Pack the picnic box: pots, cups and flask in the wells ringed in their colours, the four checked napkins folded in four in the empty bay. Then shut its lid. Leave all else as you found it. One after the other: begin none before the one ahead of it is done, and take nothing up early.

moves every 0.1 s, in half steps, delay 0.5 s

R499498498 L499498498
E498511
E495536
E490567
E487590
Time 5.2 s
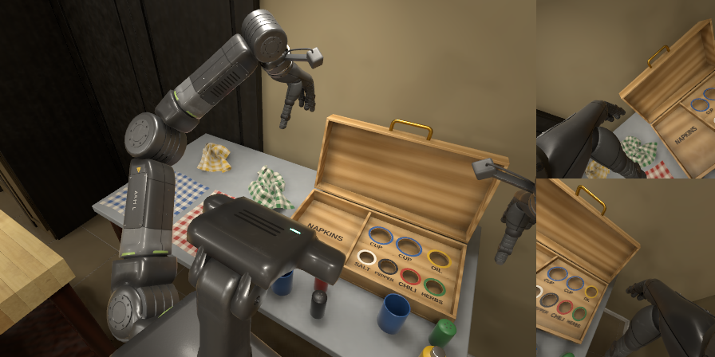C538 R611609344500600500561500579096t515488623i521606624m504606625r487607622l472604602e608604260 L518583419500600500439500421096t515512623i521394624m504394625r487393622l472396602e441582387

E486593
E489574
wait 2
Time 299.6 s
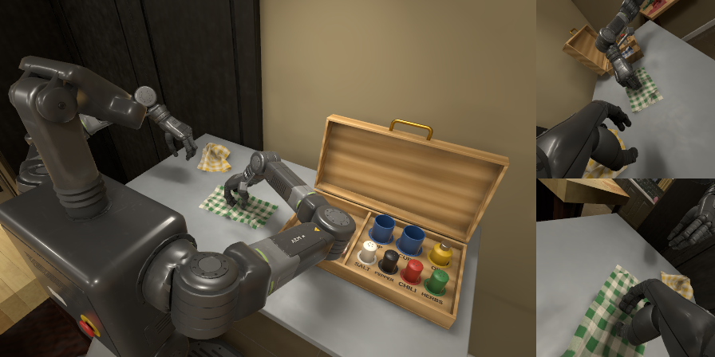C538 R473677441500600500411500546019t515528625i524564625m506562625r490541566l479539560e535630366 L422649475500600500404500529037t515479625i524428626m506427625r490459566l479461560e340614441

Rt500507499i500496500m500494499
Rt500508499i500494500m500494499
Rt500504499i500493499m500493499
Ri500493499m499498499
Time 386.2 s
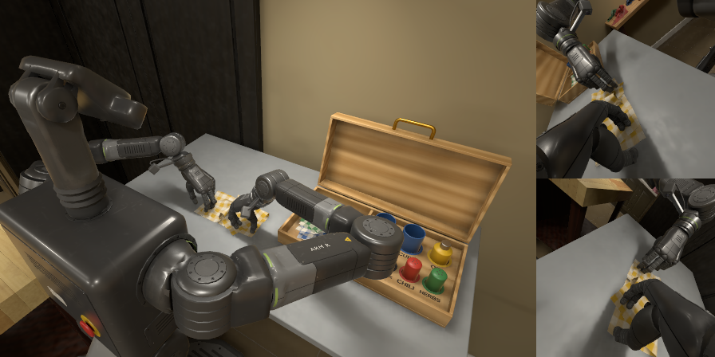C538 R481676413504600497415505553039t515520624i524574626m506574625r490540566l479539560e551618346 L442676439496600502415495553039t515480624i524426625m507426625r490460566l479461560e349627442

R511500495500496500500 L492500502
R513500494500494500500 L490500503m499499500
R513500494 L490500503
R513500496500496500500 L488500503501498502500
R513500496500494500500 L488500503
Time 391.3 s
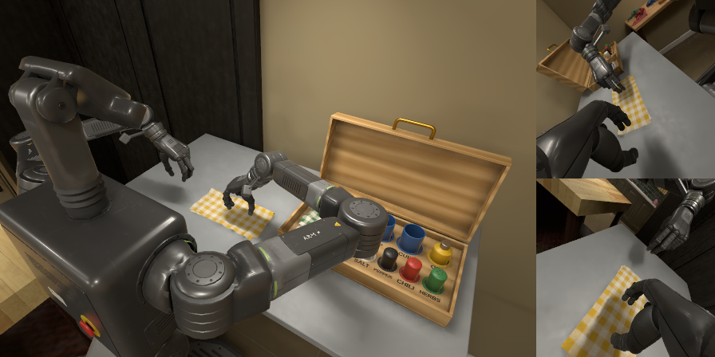C538 R475667427500600499412500547058t515510624i524584625m506583625r490540566l479539560e546614357 L423652452500600500407500538039t515480624i524426626m506426625r490460566l479461560e332615435

R501514497
R501510497
R501508497e499498503
R501504497
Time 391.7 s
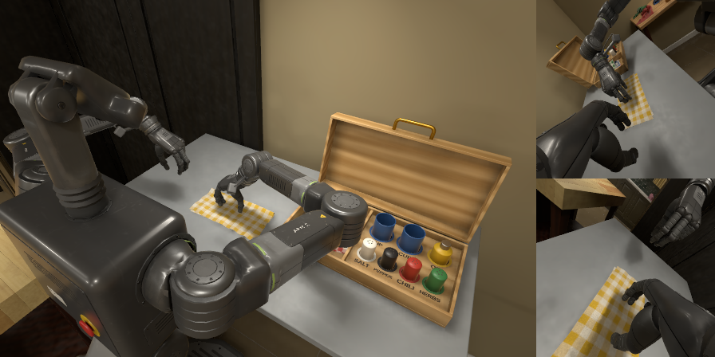C538 R468673434500600500414500551058t515510624i524584625m506583625r490540566l479539560e540618364 L420649455500600500406500534039t515480624i524426626m506426625r490460566l479461560e330613434

hold
hold
hold
hold
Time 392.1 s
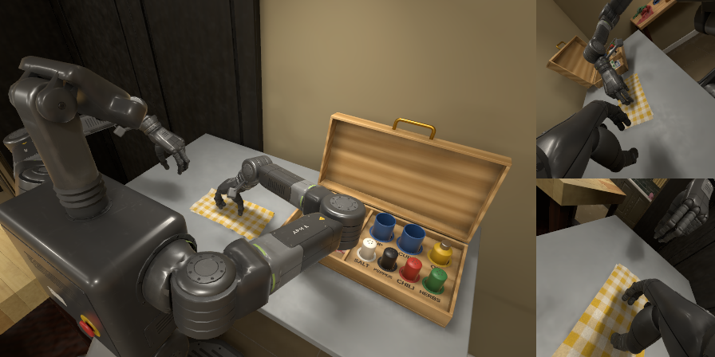C538 R468676434500600500414500551058t515510624i524584625m506583625r490540566l479539560e539620364 L420649455500600500406500534039t515480624i524426626m506426625r490460566l479461560e330613434

Rt501500500 L503498496
hold
Rm500500501
Rt500501500
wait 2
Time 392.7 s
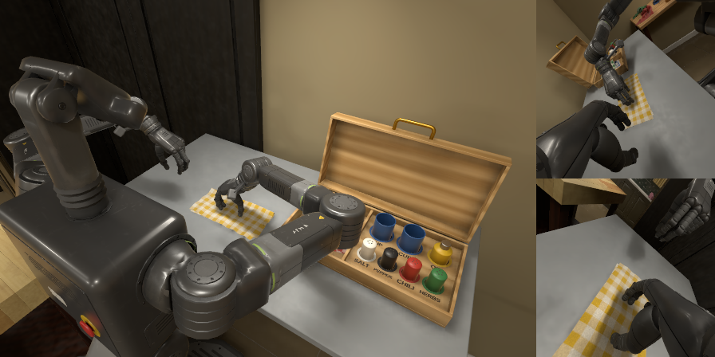C538 R468677434500600500414500551058t515510624i524584625m506583625r490540566l479539560e539619365 L420649455500600500406500534039t515480624i524426626m506426625r490460566l479461560e330613434

Rt500505500i500494501m500495500
hold
Rt500505500i500495500m500494500
Rt500504500i500495500m500494500
Rt500504500i500494500m500494500
Rt500504500m500494500
Rt500504500i500494500m500494500
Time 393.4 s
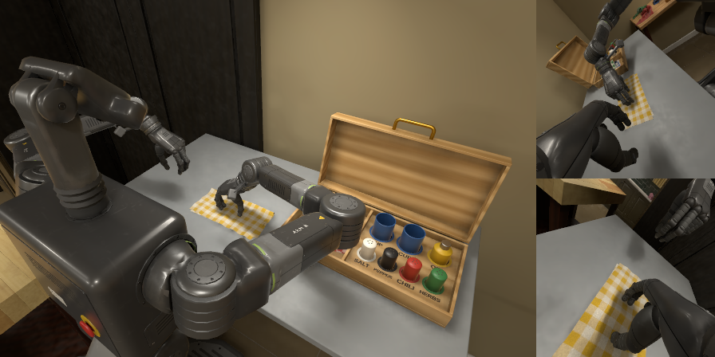C538 R468677434500600500414500551053t515513624i524581625m506581626r490540566l479539560e539619365 L420649455500600500406500534039t515480624i524426626m506426625r490460566l479461560e330613434

Rt500504500i500494500m500494500
Rt500504500i500494500m500494500
Rt500505500i500494500m500494500
Rt500505500i500494500m500494500
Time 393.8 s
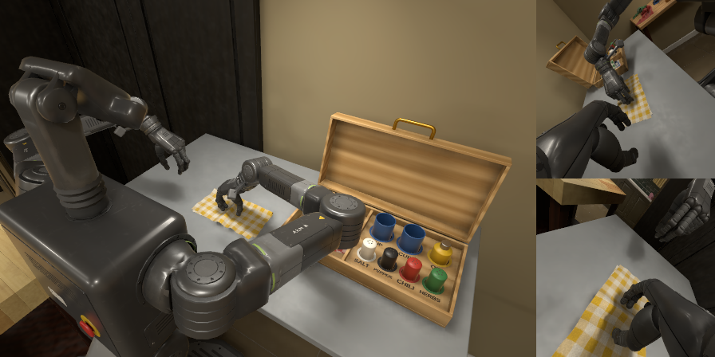C538 R468677434500600500414500551042t515517624i524574626m506574626r490540566l479539560e539619365 L420649455500600500406500534039t515480624i524426626m506426625r490460566l479461560e330613434

Rt500505500i500494500m500494500
Rt500505500i500494500m500494500
Rt500506500i500494500m500494500
Rt500506500i500493500m500494500
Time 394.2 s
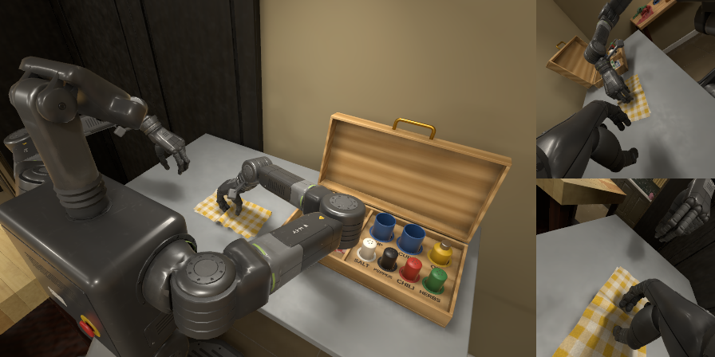C538 R468677434500600500414500551031t515521625i524567626m506567626r490540566l479539560e539619365 L420649455500600500406500534039t515480624i524426626m506426625r490460566l479461560e330613434

Rt500506499i500493499m500494499
Rt500506499i500493499m500494499
Rt500506500i500494500m500494500
Ri500495499m500495500
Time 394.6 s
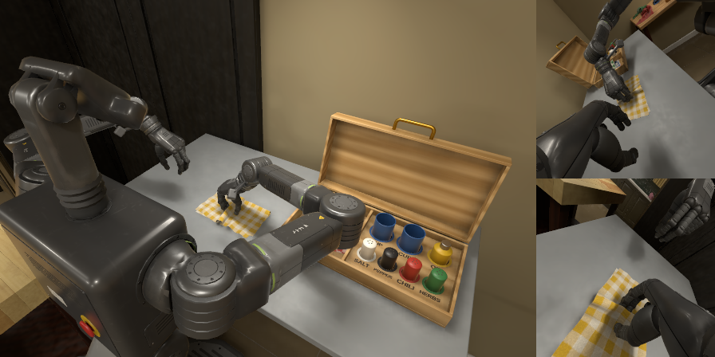C538 R468677434500600500414500551019t515526625i524560626m506560626r490540566l479539560e539619365 L420649455500600500406500534039t515480624i524426626m506426625r490460566l479461560e330613434

Rt499505500i500495499m500495500
Rt499507500
Rt500508499
Rt500506498i499498499m499496498
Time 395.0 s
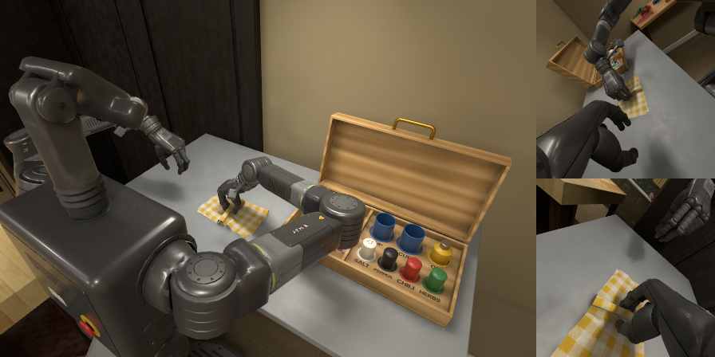C538 R468677434500600500414500551005t516532624i524552626m506553625r490540566l479539560e539619365 L420649455500600500406500534039t515480624i524426626m506426625r490460566l479461560e330613434

Rt500512496i498495498m499494497r500500499l500500499
Rt501516495i497493497m499492496r500500497l501500497
Rt501517495
Ri497493497r500500497l501501497
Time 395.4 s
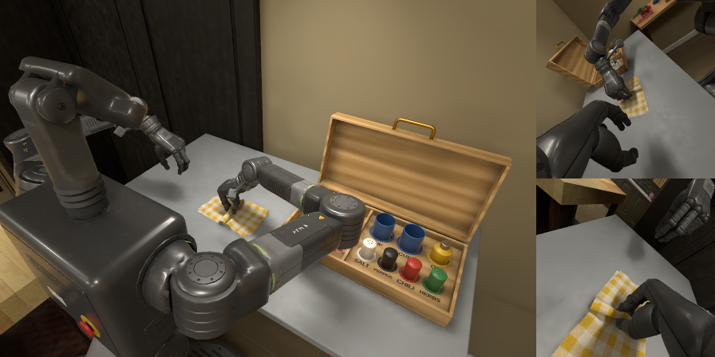C538 R468677434500600500414500551000t515535626i525549625m507549626r490540566l479539560e539619365 L420649455500600500406500534039t515480624i524426626m506426625r490460566l479461560e330613434

Rr500500497l501501497
hold
Rr500500497l500500498
Rr500500497l500500498
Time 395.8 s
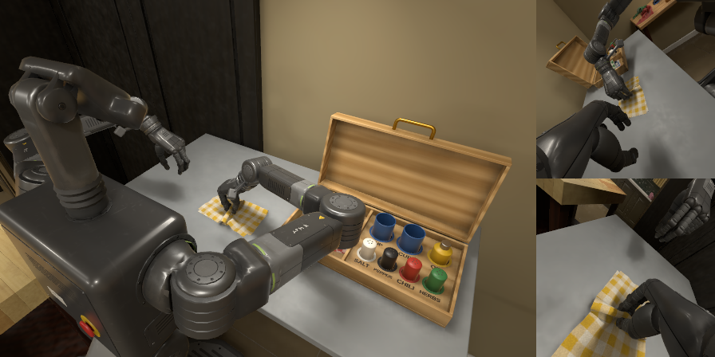C538 R468677434500600500414500551000t515536625i525549625m507549626r490540564l479539558e539619365 L420649455500600500406500534039t515480624i524426626m506426625r490460566l479461560e330613434

Rl500500498
Rr500501498l500501498
hold
R501496497
R501490497r499501499l500501499
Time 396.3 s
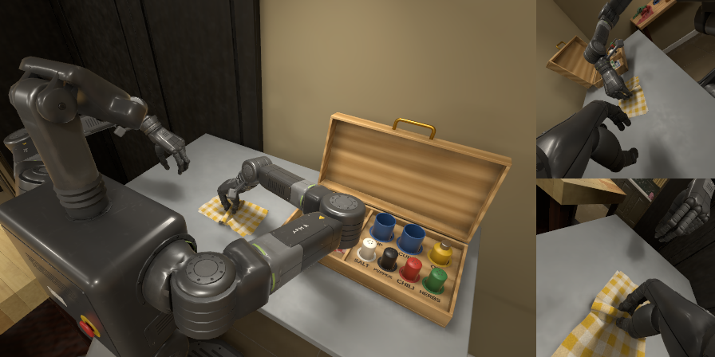C538 R468677434500600500414500551000t515536625i524549625m507549626r490540560l479540554e539619365 L420649455500600500406500534039t515480624i524426626m506426625r490460566l479461560e330613434

R501484497
R501480497r499501499
R501480497r500502499
R501480497
R501482497
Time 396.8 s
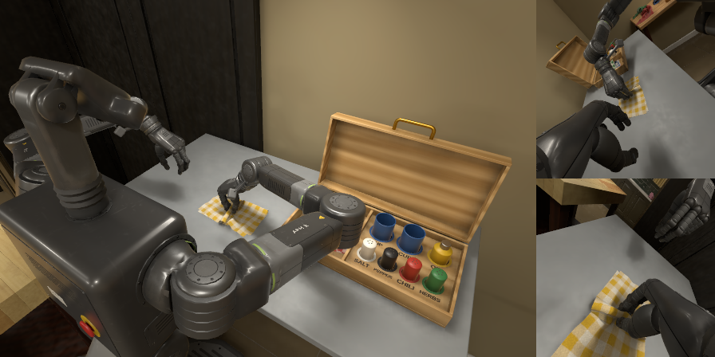C538 R468676434500600500414500551000t515536625i524549625m507549626r491541557l479541552e539619365 L420649455500600500406500534039t515480624i524426626m506426625r490460566l479461560e330613434

R501484497
R501488497
hold
hold
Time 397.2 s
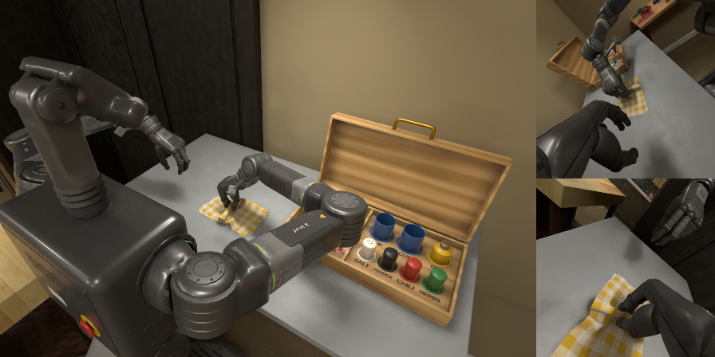C538 R468673434500600500414500551000t515536625i524548625m507549626r490542556l478542551e540617365 L420649455500600500406500534039t515480624i524426626m506426625r490460566l479461560e330613434

hold
R499490498
R501480497
R500466496500502500500
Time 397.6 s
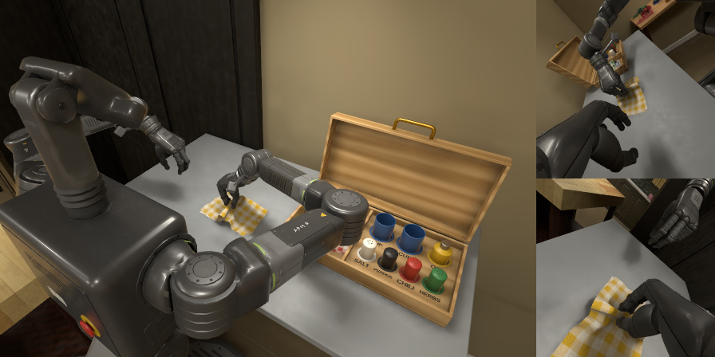C538 R468670434500600500414500551000t515536625i524548625m507549626r490543556l478542551e540616365 L420649455500600500406500534039t515480624i524426626m506426625r490460566l479461560e330613434

R502456495
R502448495
R502448495e503468501
R502446495500502500500
R503448492500504500500
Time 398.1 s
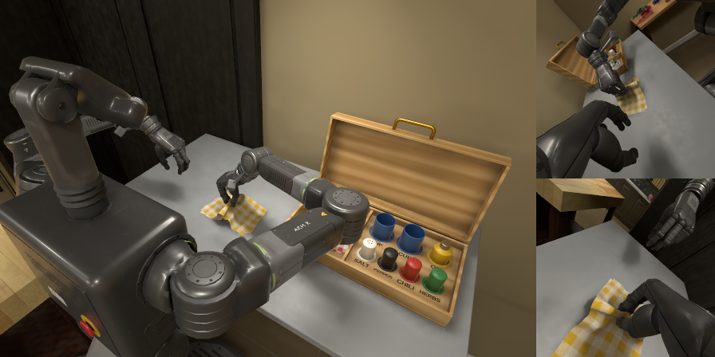C538 R468668434500600500414500551000t515536625i524548625m507549626r490543556l478542551e540615365 L420649455500600500406500534039t515480624i524426626m506426625r490460566l479461560e330613434

R506448490500506500500
R509448487500506500500
R511448481500508500500
R512450479498510501500
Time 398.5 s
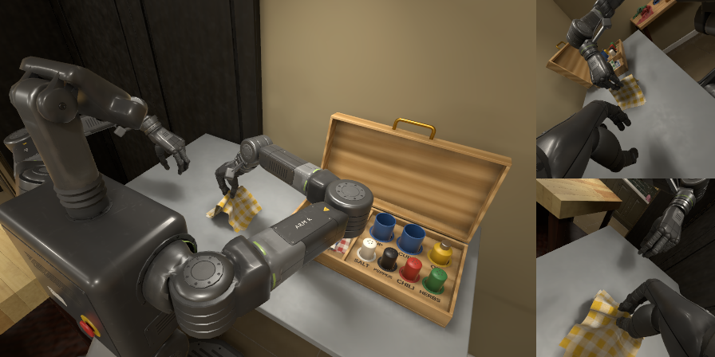C538 R468658433500600500415500552000t515536625i524548625m507549626r490543556l478542551e541610364 L420649455500600500406500534039t515480624i524426626m506426625r490460566l479461560e330613434

R514454478498512501500
R514458478500512500500e512466479
R513468480500510500500
R509478487500506500500
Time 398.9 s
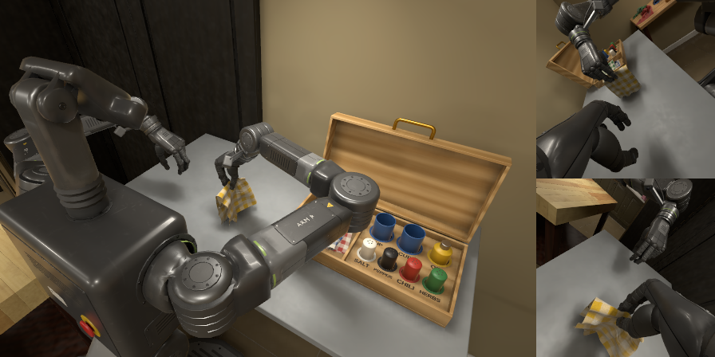C538 R469647432500600500417500556000t515536625i524548625m507549626r490543556l478542551e543604363 L420649455500600500406500534039t515480624i524426626m506426625r490460566l479461560e330613434

R505488493
hold
hold
hold
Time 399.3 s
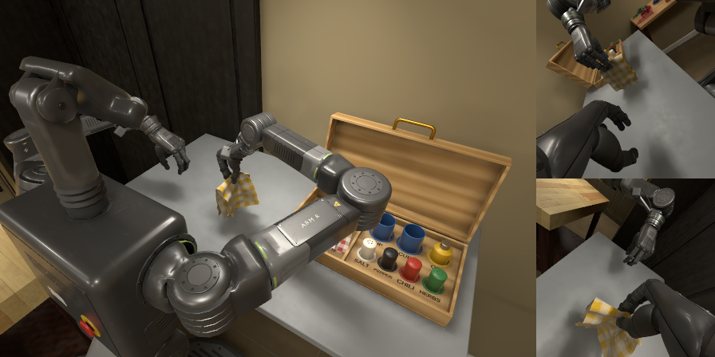C538 R472638428500600500422500562000t515536625i524548625m507549626r490543556l478542551e545598358 L420649455500600500406500534039t515480624i524426626m506426625r490460566l479461560e330613434

hold
hold
hold
hold
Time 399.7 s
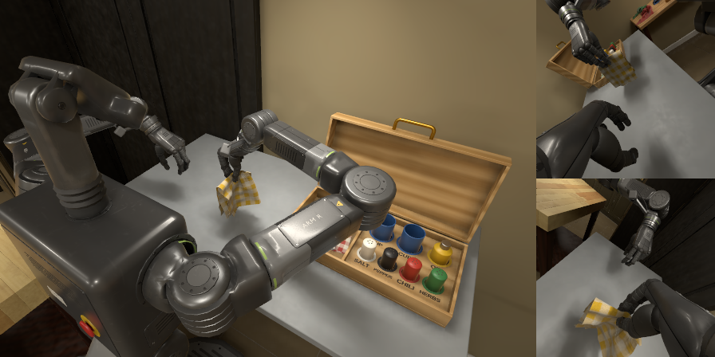C538 R473636427500600500423500564000t515536625i524548625m507549626r490543556l478542551e546596357 L420649455500600500406500534039t515480624i524426626m506426625r490460566l479461560e330613434

R505498491500504500500
R510496484499510498500
R518496473499516498500
R525494465496522497500
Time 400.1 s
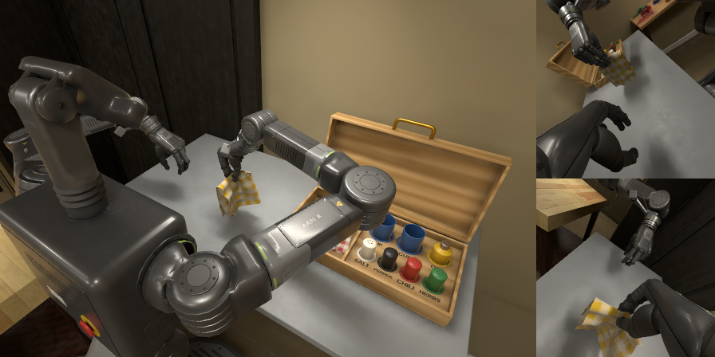C538 R473636427500600500423500564000t515536625i524548625m507549626r490543556l478542551e546596357 L420649455500600500406500534039t515480624i524426626m506426625r490460566l479461560e330613434

R533494457495526498500
R538492450494530496500
R539494448494532496500
R539494448494534496500
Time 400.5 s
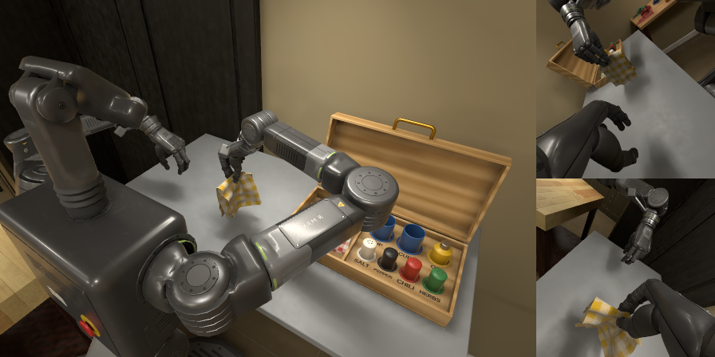C538 R474636425501600499426501567000t515536625i524548625m507549626r490543556l478542551e547595355 L420649455500600500406500534039t515480624i524426626m506426625r490460566l479461560e330613434

R540494449494534496500
R542494449493532495500e511480450
R540496449492532497500e510480448
R539496452492532497500e511488450
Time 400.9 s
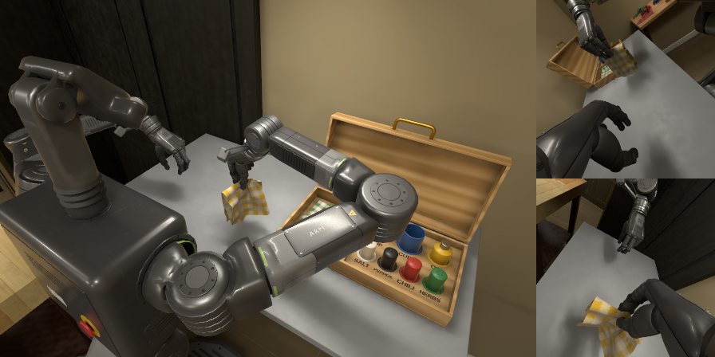C538 R481635416502600495441505581000t515536625i524548625m507549626r490543556l478542551e551593347 L420649455500600500406500534039t515480624i524426626m506426625r490460566l479461560e330613434

R541498456494534496500
R541500460495534498500
R540506463493534499500
R539508466494534501500
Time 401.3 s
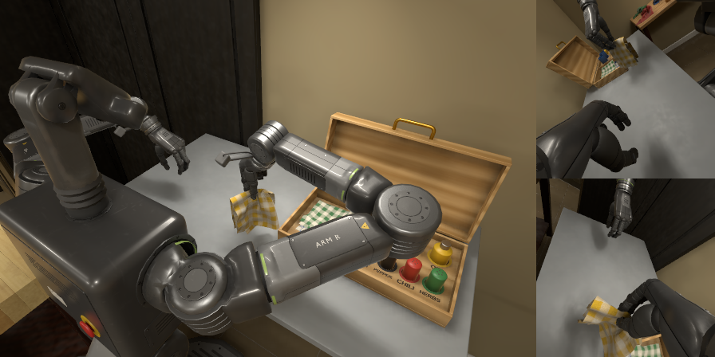C538 R490634405503599490462510592000t515536625i524548625m507549626r490543556l478542551e555590335 L420649455500600500406500534039t515480624i524426626m506426625r490460566l479461560e330613434

R538508468494532501500
R539508470496532500500
R539510470496534500500
R540510467494534501500
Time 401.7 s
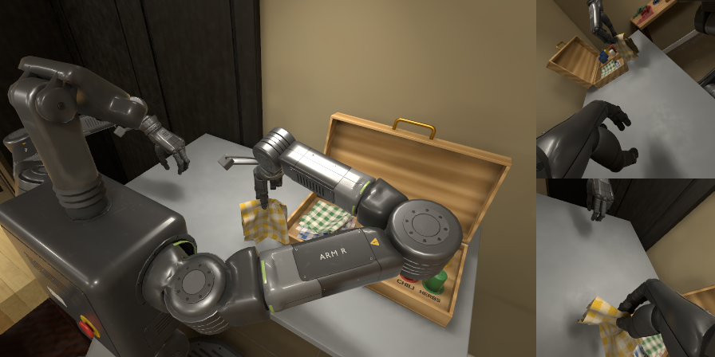C538 R498635396501599485486515598000t515536625i524548625m507549626r490543556l478542551e557588325 L420649455500600500406500534039t515480624i524426626m506426625r490460566l479461560e330613434

R541510469494534501500
R541508469494534501500
R539510470494534501500e499502465
R539510470496532500500
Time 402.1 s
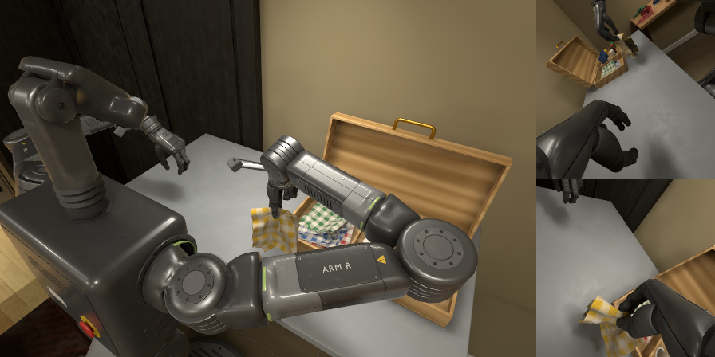C538 R506637390497598482510518598000t515536625i524548625m507549626r490543556l478542551e558590316 L420649455500600500406500534039t515480624i524426626m506426625r490460566l479461560e330613434

R534508474496528500500
R529506477496524500500
R521504483496518500500 L500498500
R514502489497512499500
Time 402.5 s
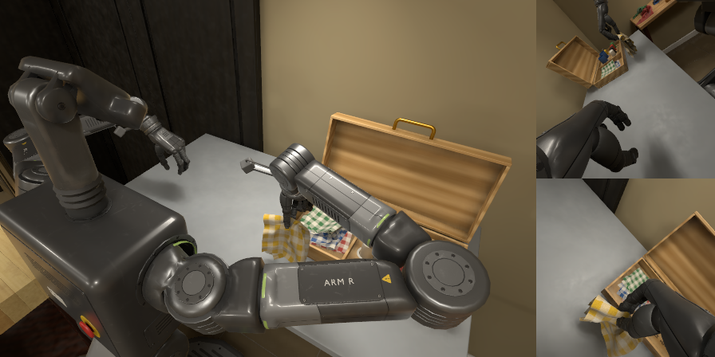C538 R514639383491597479534523591000t515536625i524548625m507549626r490543556l478542551e559592308 L420649455500600500406500534039t515480624i524426626m506426625r490460566l479461560e330613434

hold
hold
hold
hold
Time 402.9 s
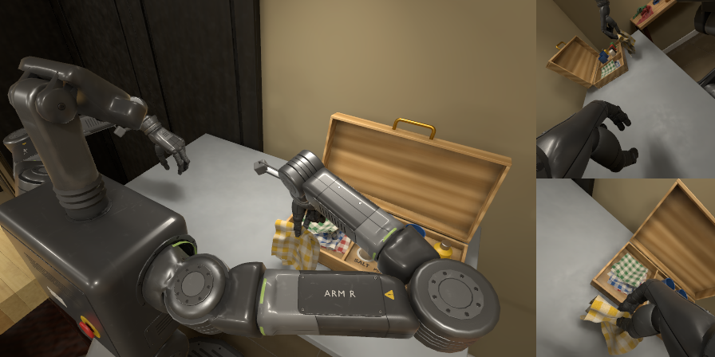C538 R520641378486597479551525582000t515536625i524548625m507549626r490543556l478542551e558593302 L420649455500600500406500534039t515480624i524426626m506426625r490460566l479461560e330613434

R500500500
hold
hold
hold
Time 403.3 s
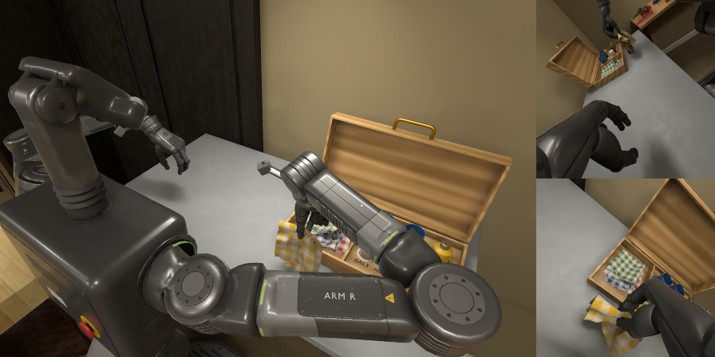C538 R521641377486597479554526580000t515536625i524548625m507549626r490543556l478542551e558594300 L420649455500600500406500534039t515480624i524426626m506426625r490460566l479461560e330613434

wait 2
R506504508
R511508517502500499500
R515514526504500498500
R519518535505500497500
R523520538506500495500
R524520540506500495500
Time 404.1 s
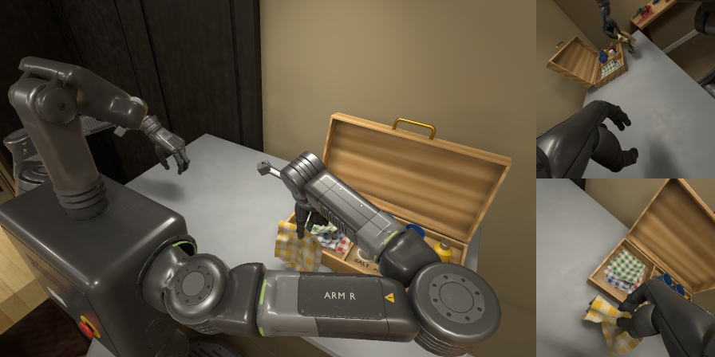C538 R521641377486597479554526580000t515536625i524548625m507549626r490543556l478542551e558594301 L420649455500600500406500534039t515480624i524426626m506426625r490460566l479461560e330613434

R524518540507500496500
R524516540505500497500
R526512541505502497500e501498524
R526512541505502497500e501494524
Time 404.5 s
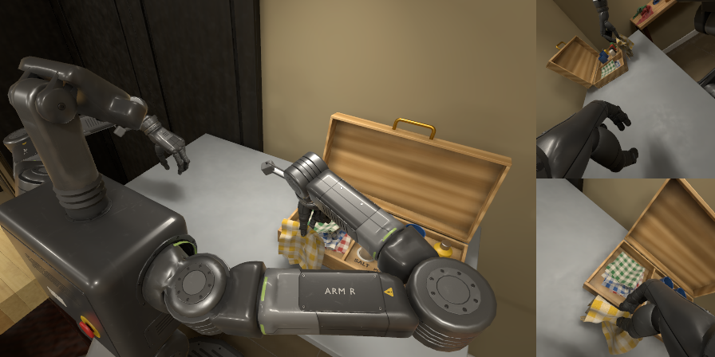C538 R524644383487597481554523581000t515536625i524548625m507549626r490543556l478542551e559595304 L420649455500600500406500534039t515480624i524426626m506426625r490460566l479461560e330613434

R526510541505500496500e501502524
R526512541505500496500e501506524 Le500496500
R526510541
R526512539504500498500
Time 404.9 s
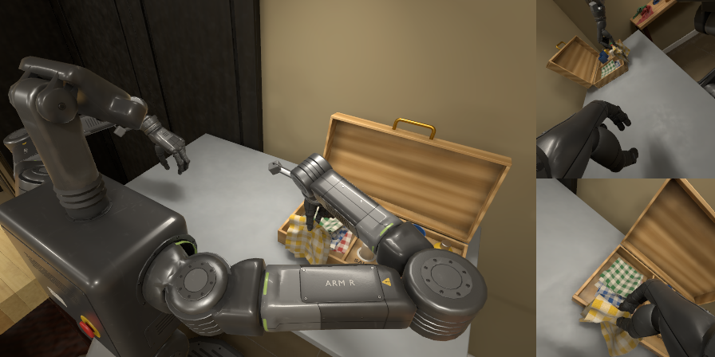C538 R530648391489598484554519582000t515536625i524548625m507549626r490543556l478542551e559596308 L420649455500600500406500534039t515480624i524426626m506426625r490460566l479461560e330613434

R526516539
R526514541
R526518539500500500500
R526524534498500501500
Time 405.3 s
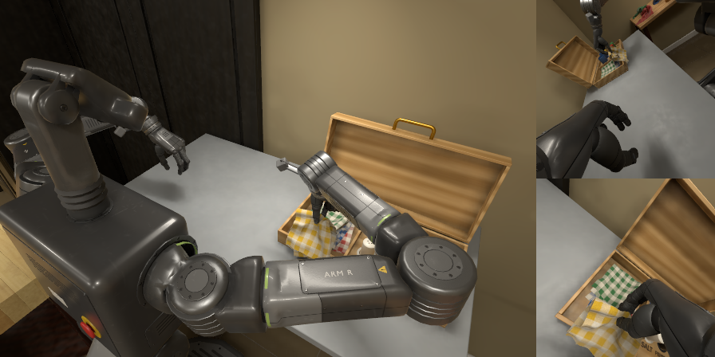C538 R535651400492599487555515582000t515536625i524548625m507549626r490543556l478542551e559596314 L420649455500600500406500534039t515480624i524426626m506426625r490460566l479461560e330613434

R522532532
R519536526499500503500
R515540522e497510521
R512538516498500501500
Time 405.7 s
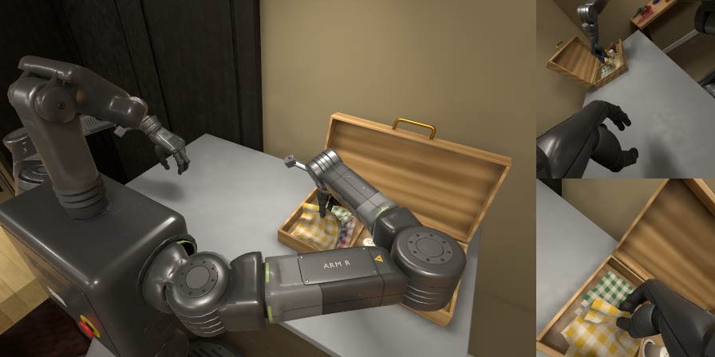C538 R541654409492599488555514582000t515536625i524548625m507549626r490543556l478542551e559597320 L420649455500600500406500534039t515480624i524426626m506426625r490460566l479461560e330613434

R508530512
R505522506
R503516501
R502512499
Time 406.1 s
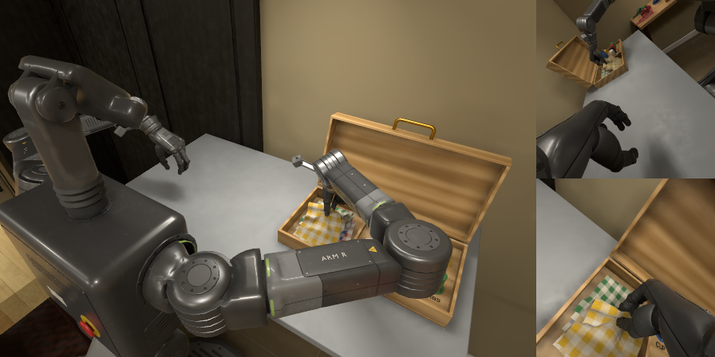C538 R546661416491599487555516582000t515536625i524548625m507549626r490543556l478542551e558600326 L420649455500600500406500534039t515480624i524426626m506426625r490460566l479461560e330613434

hold
R499502498
hold
R499498498
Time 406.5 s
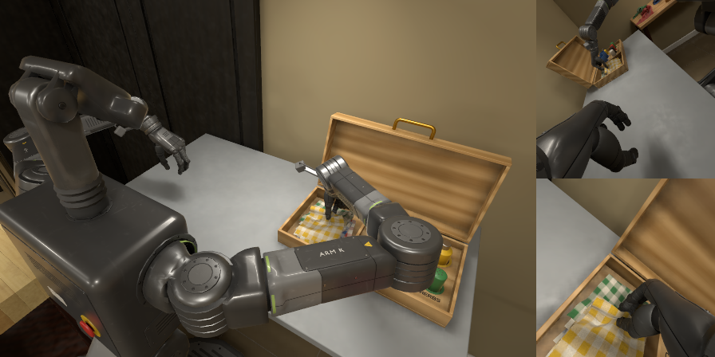C538 R547668419490598485555518582000t515536625i524548625m507549626r490543556l478542551e558602330 L420649455500600500406500534039t515480624i524426626m506426625r490460566l479461560e330613434

hold
hold
hold
R501496497
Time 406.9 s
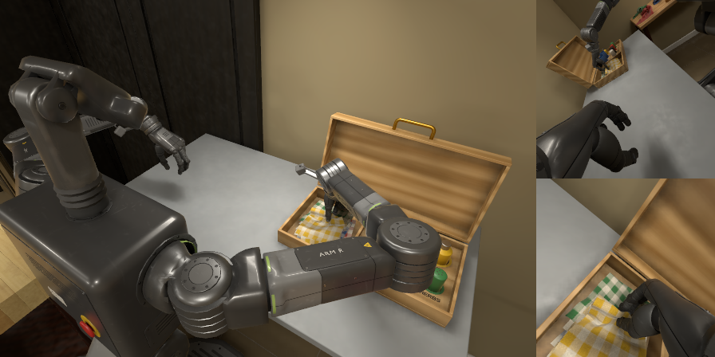C538 R548670419491599486555517582000t515536625i524548625m507549626r490543556l478542551e558603330 L420649455500600500406500534039t515480624i524426626m506426625r490460566l479461560e330613434

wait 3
Rt501515495
Rt501509497i499499500m499499498r500499502l500499501
Rt500499499i501512502m499509499r500498506l501499503
Rt500492499i500515501m499514499r500499506l501498507
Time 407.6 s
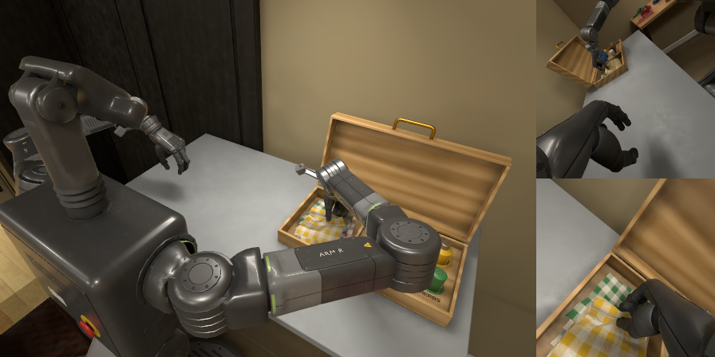C538 R548670419491599486555517582000t515536625i524548625m507549626r490543556l478542551e558603330 L420649455500600500406500534039t515480624i524426626m506426625r490460566l479461560e330613434

Rt500490499i499515499m500515499r500499504
Rt500492500i499506498r500500502
Rt500497500i500505499m500504500r500500502l500500502
Rr500500502l500500502
Rr500500502
hold
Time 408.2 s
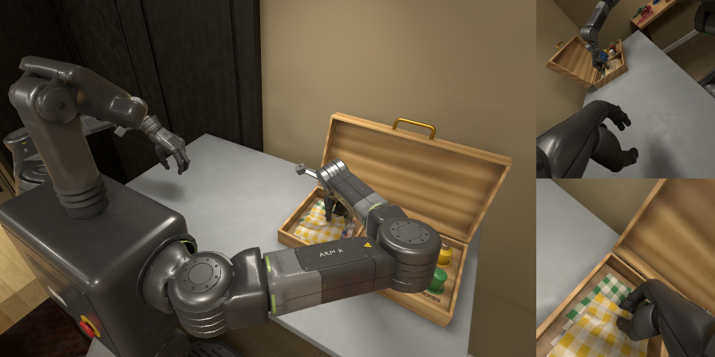C538 R548670419491599486555517582011t515533624i524559627m506559625r490541562l479540556e558603330 L420649455500600500406500534039t515480624i524426626m506426625r490460566l479461560e330613434

R499496498r500499501
Rr500499501
R499494498
hold
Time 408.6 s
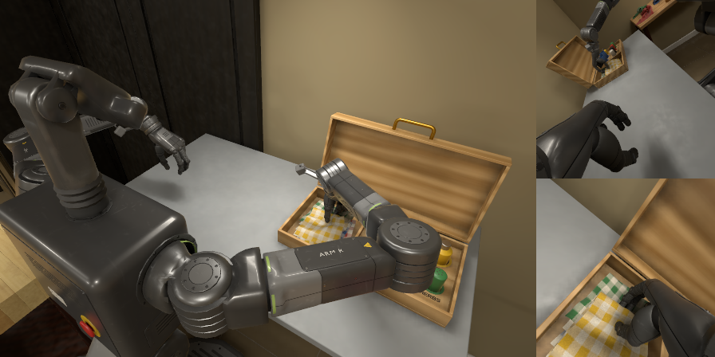C538 R548670419491599486555517582023t515528624i524566625m506566625r490541564l479539559e558603330 L420649455500600500406500534039t515480624i524426626m506426625r490460566l479461560e330613434

hold
hold
R503492501502500499500
R505488506505500497500
R507484510507500496500
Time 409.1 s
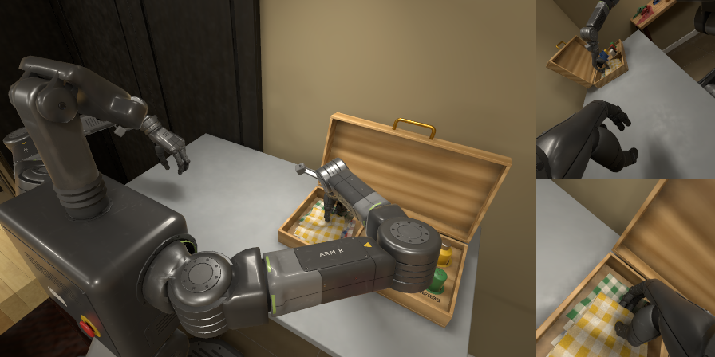C538 R548669419491599486555517582023t515528624i524566625m506566625r490540566l479539560e558603330 L420649455500600500406500534039t515480624i524426626m506426625r490460566l479461560e330613434

R507484510506500495500
R508482512506502495500
R507480510507502496500
R506472508509500496500
R504462505510500493500
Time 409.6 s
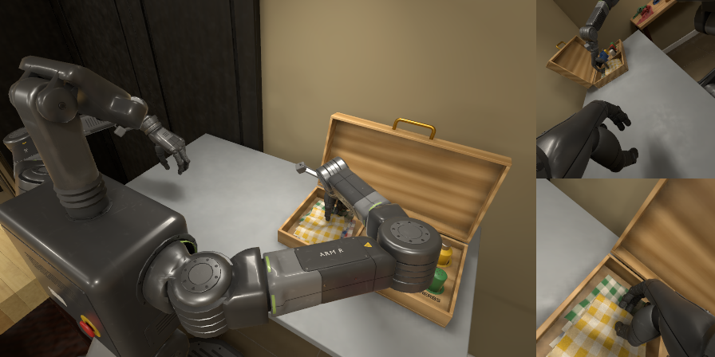C538 R548668420491599487555515582023t515528624i524566625m506566625r490540566l479539560e558603330 L420649455500600500406500534039t515480624i524426626m506426625r490460566l479461560e330613434

R502450499510500493500
R496444491508500494500e503476479
R487446482506498495500
R481450474
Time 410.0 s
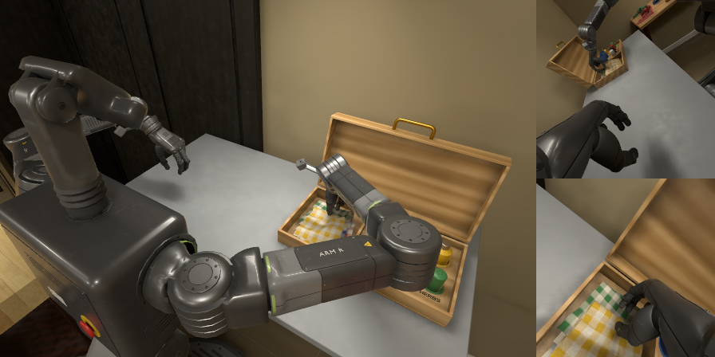C538 R550665423494600492556510582023t515528624i524566625m506566625r490540566l479539560e558602330 L420649455500600500406500534039t515480624i524426626m506426625r490460566l479461560e330613434

R478454468502496499500
R477456467
R477460467
R478462468498498501500
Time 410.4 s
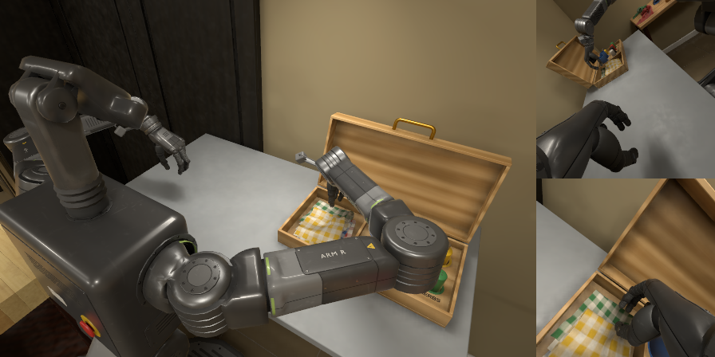C538 R551656424499600499556502583023t515528624i524566625m506566625r490540566l479539560e558599327 L420649455500600500406500534039t515480624i524426626m506426625r490460566l479461560e330613434

R483470475
R489480483498498501500
R493488490
hold
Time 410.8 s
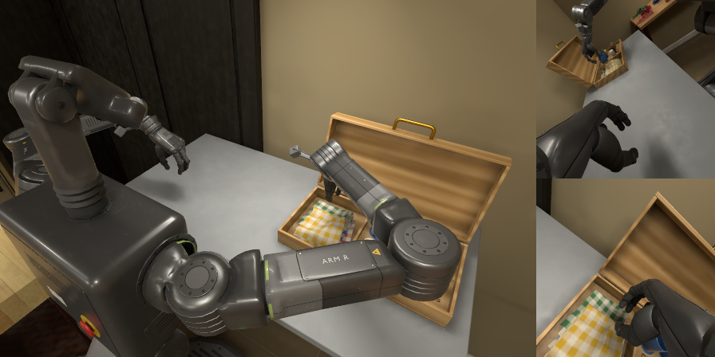C538 R546646418501600501554499584023t515528624i524566625m506566625r490540566l479539560e559596321 L420649455500600500406500534039t515480624i524426626m506426625r490460566l479461560e330613434

hold
hold
hold
R505506496t500497500i500503500m500503500
